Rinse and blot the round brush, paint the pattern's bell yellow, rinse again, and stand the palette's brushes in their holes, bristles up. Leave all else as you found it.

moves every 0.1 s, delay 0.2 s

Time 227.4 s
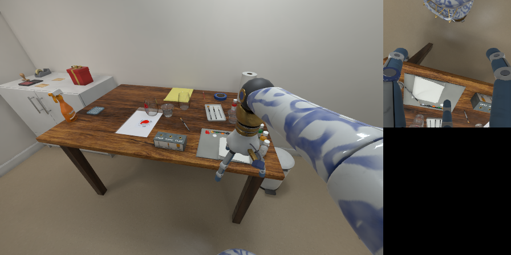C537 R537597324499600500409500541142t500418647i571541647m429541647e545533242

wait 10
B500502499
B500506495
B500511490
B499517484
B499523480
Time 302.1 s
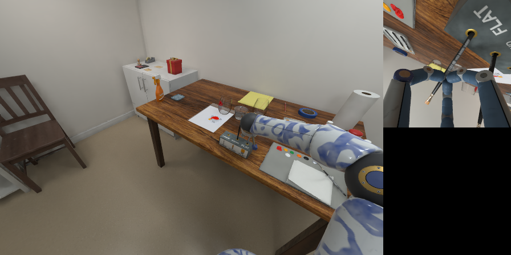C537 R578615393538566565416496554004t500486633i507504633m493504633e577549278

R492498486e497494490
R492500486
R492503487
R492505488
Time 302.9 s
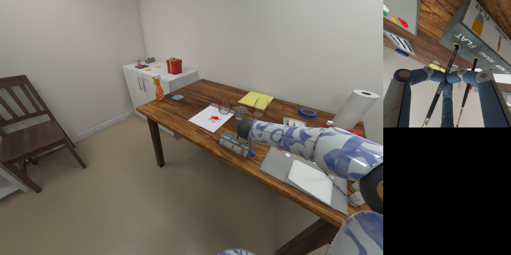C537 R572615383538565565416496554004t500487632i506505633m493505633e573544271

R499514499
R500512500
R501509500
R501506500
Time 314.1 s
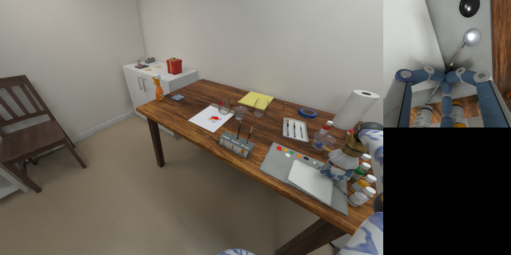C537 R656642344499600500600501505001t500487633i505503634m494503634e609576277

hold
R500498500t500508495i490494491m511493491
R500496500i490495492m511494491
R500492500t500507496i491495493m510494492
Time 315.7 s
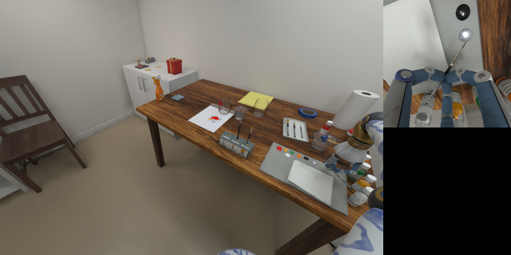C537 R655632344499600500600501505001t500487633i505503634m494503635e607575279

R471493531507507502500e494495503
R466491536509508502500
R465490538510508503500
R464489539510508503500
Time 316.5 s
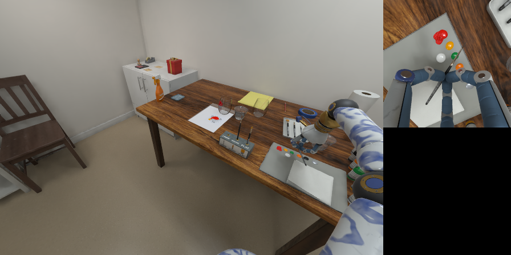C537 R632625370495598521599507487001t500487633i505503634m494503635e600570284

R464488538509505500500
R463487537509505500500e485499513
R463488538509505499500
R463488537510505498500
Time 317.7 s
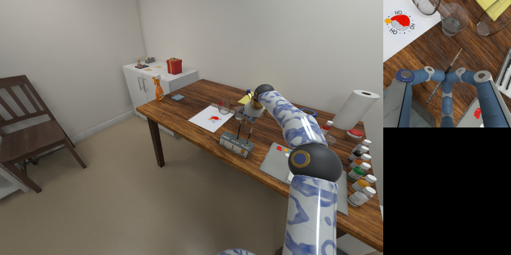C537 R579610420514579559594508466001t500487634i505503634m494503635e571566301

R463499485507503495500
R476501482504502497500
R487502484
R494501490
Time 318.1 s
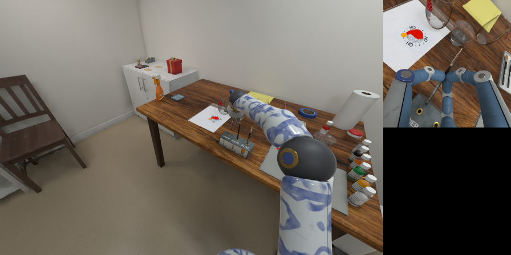C537 R561608418525570567592504461001t500487634i505503634m494503635e559557296

hold
hold
hold
R501503501
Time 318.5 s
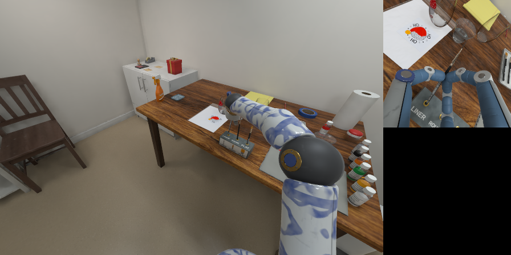C537 R559608414526569567592504461001t500487634i505503634m494503635e556553292

R501506501
R502508501
R502508500499501500500
R501507500
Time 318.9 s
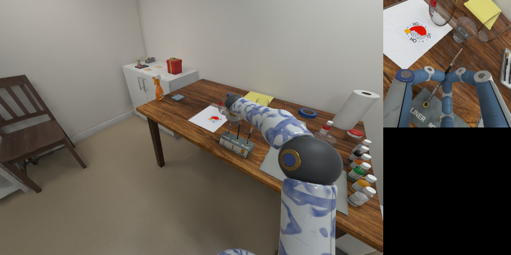C537 R559610415526570567592504461001t500487634i505503634m494503635e556554293

R500504500500500500500
R500503499
R500503499
R499502499
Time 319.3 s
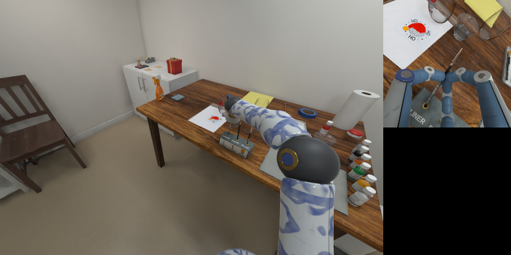C537 R560613415526570566592503460001t500487633i505503634m494503635e556554294

R499501499
hold
hold
R499499498
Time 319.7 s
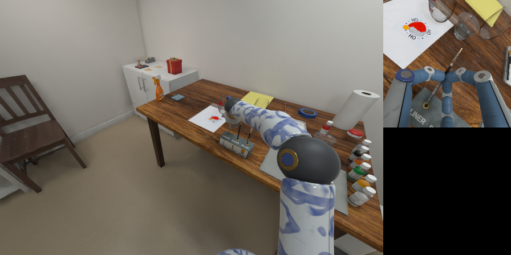C537 R559614414526570566592503460001t500487634i505503634m494503635e556554293

R498497495
R497495492500500499500
R496494490
R494494488499500499500
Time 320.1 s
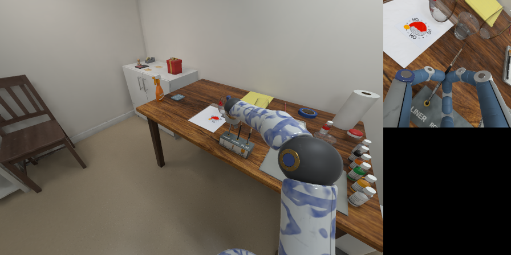C537 R559613413526570566592504460001t500487634i505503634m494503635e556553292

R494495487499500498500i492496494
R494496487
R494498487499500499500
R494499486499500499500
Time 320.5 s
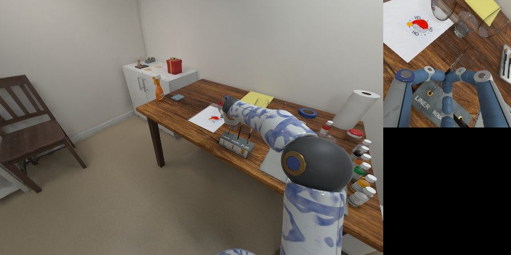C537 R556611408528570566592501460001t500487634i506503634m495504635e554550288

R494502486499500499500
R494504488
R495506490
R497508493
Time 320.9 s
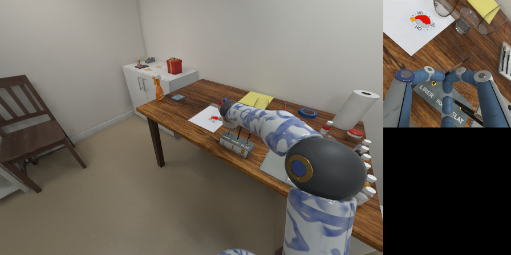C537 R554611403529570566592500460001t500487634i506503634m495504635e552546284

R499509496
R500511499
R500511499
R500509499
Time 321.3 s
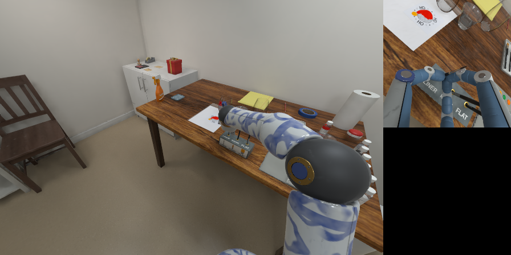C537 R553614399529570565592499460001t500487634i506503634m494503634e551545282

R500505500500500499500
R501502500
hold
hold
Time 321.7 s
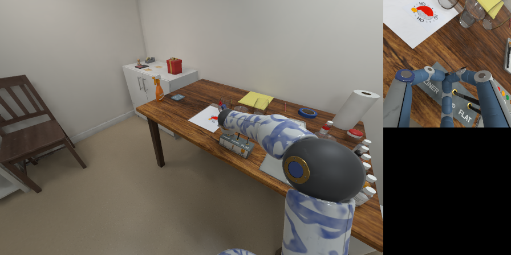C537 R553618399529570565592499460001t500487634i506503634m494503634e551546283

R500500500
Rt500505497i494497495m507496495
Rt500502499i498499498m502499498
Rt500499500i501500500m499500500
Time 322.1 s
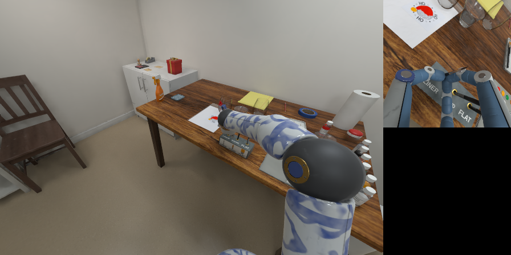C537 R553618399529570565592499460001t500487634i506503634m494503634e550546283

Rt500498500i501501500m499501500
Rt500497500i501501500m499501500
Rt500497500i502501500m498502500
Rt500495499i507504499m493505498
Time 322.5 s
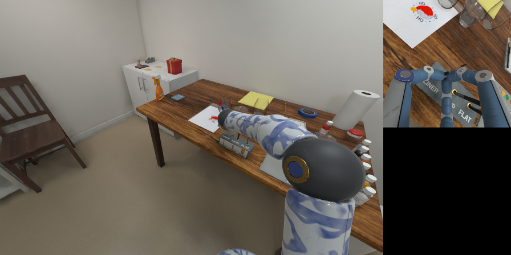C537 R553618399529570565592499460004t500486634i507504634m493503635e550546283

Rt500498499i506504499m494504498
Rt500501499
Rt500503500
hold
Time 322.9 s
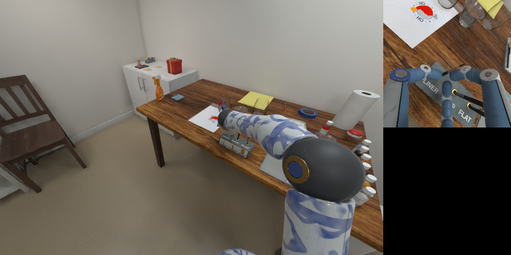C537 R553618399529570565592499460016t500482633i513507633m487507633e550546283

Rt500501500
hold
hold
R499498498t500495500i504503499m496503500
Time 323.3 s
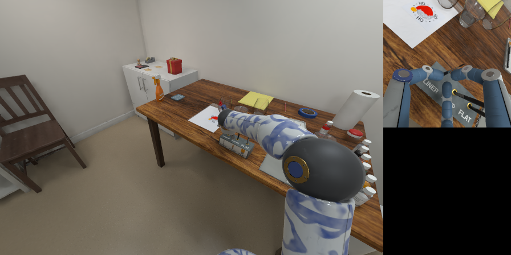C537 R553618399529570565592499460016t500484633i514508633m486508633e550546283

R497496495t500489500i509505499m491505500
R494493491t500485500i513508500m487508500
R491491487t500486503i514508504m487508504e501494489
R486489482498501501500e499492487
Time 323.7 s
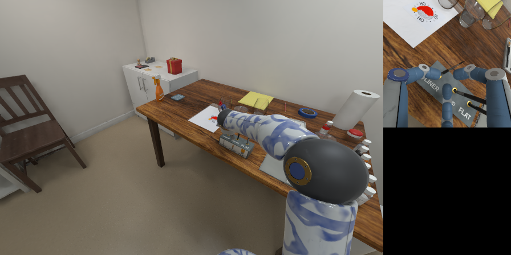C537 R552617398529570565592499460029t500477633i519511632m481511633e550545282

R481489479497501501500e495492485
R473489477497501501500m498501501
R469491476496502502500
R468492478495502502500
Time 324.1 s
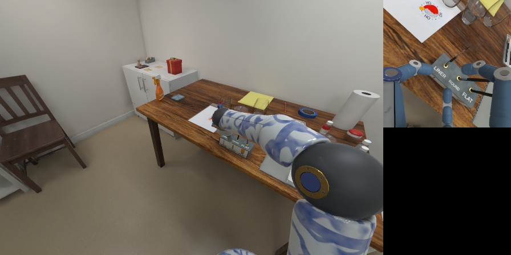C537 R546613391529571564591499459054t500465636i530518636m470518636e549542276

R471493482495501502500
R479495487496501502500
R486496491t500499501
R493498496499501501500
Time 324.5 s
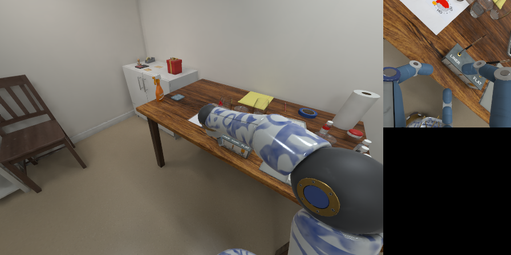C537 R532609381529576558591499458055t500465636i531518636m470518637e545540272

hold
hold
hold
hold
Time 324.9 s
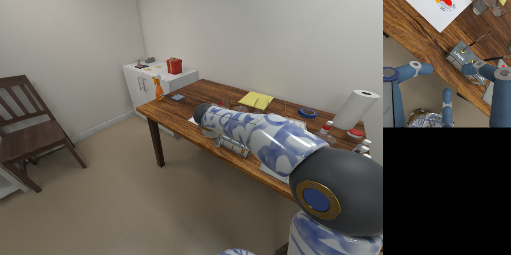C537 R529609379528577557590499456055t500464637i531518636m470518637e544540271

hold
hold
hold
hold
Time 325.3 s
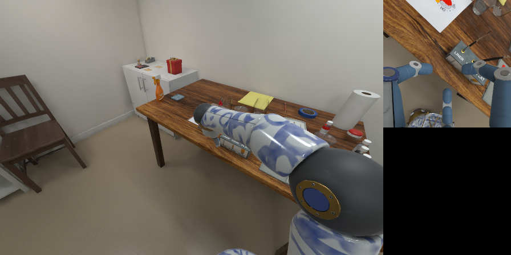C537 R529609379528577557590499456055t500464637i531518636m470518637e545540271

hold
hold
hold
hold
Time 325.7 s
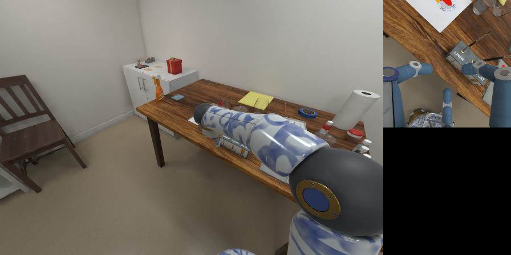C537 R529609379528577557590499456055t500464637i531518636m470518637e545540271

hold
hold
hold
hold
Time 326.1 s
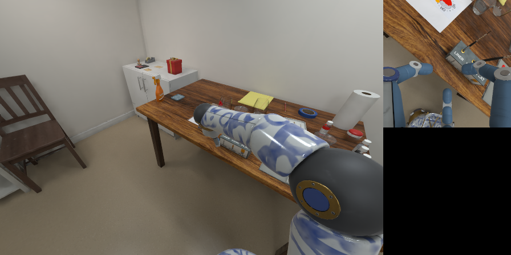C537 R529609379528577557590499456055t500464637i531518636m470518637e545540271

hold
hold
hold
hold
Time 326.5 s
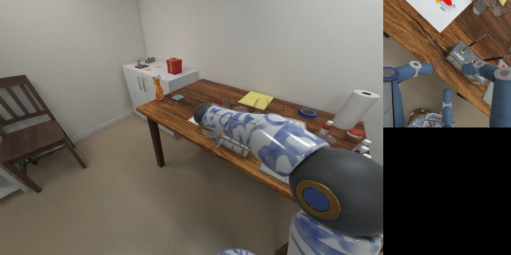C537 R529609379528577557590499456055t500464637i531518636m470518637e545540271

done
